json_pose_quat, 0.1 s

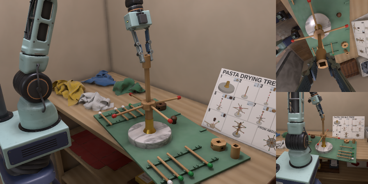R 481 -49 393, -4 -36 -93, 99 -10 -1, 26. Base. Camera -174 -966 700, 51 77 -38, 82 -57 -5
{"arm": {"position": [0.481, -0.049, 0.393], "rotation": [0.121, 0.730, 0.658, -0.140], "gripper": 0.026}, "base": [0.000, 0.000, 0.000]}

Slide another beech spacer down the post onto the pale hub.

{"arm": {"position": [0.481, -0.049, 0.385], "rotation": [0.121, 0.730, 0.658, -0.139], "gripper": 0.001}}
